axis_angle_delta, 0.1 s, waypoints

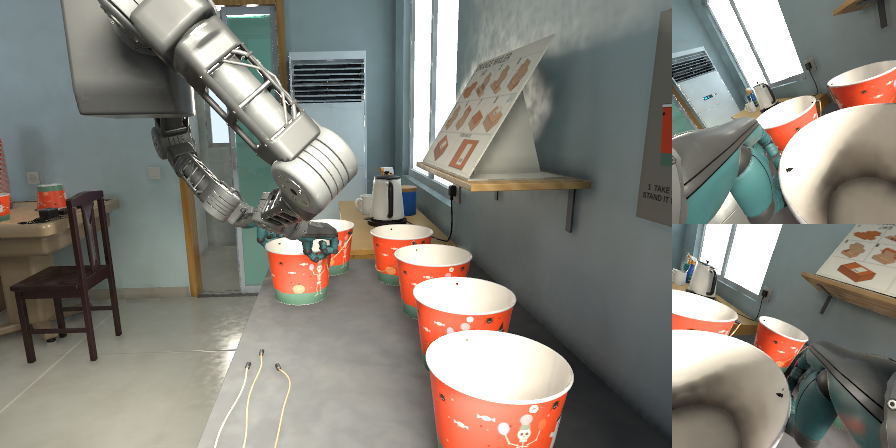R 369 115 120, 24 28 -93, 93 20 30, 0, tips 13 40 104, 19 55 106, 7 45 63, -10 43 56. L 273 276 119, 35 6 -93, -65 -70 -29, 0, tips 13 -40 104, 19 -55 108, 7 -45 63, -10 -43 56. Base. Camera 101 -957 453, 26 94 -21, 96 -27 -2

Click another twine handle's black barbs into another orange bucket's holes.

right position: -0.6 0.3 0.0; rotation: -0.34 -0.08 0.94 3.2; thumb: 0.7 1.6 -1.0; index: 0.4 -1.7 -1.1; middle: 0.0 0.0 0.0; ring: 0.0 -0.1 0.0
left position: 0.0 -0.2 0.1; rotation: 0.28 0.24 -0.93 2.7; thumb: 0.8 -1.7 -1.2; index: 0.4 1.9 -1.4; middle: 0.0 0.1 0.0; ring: 0.0 0.1 0.0
base: 0.0 0.0 0.1
